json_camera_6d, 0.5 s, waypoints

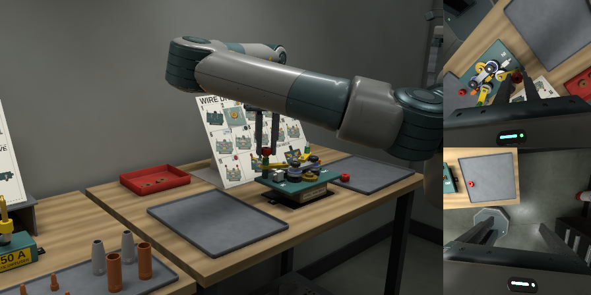R 696 -204 1330, -1 96 28, 89 -12 44, 128. L 126 8 1218, -1 96 29, -99 2 -12, 30. Base. Camera 499, 1 -96 -29
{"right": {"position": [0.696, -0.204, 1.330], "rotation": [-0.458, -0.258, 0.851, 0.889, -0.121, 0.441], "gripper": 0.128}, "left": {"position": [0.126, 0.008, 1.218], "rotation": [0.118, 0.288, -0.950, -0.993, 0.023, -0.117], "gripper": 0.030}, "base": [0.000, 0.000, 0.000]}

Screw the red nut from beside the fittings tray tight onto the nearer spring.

{"right": {"position": [0.696, -0.204, 1.330], "rotation": [-0.458, -0.258, 0.851, 0.889, -0.122, 0.442], "gripper": 0.128}, "left": {"position": [0.126, 0.011, 1.219], "rotation": [-0.888, 0.124, -0.443, -0.460, -0.259, 0.849], "gripper": 0.000}, "base": [0.000, 0.000, 0.000]}
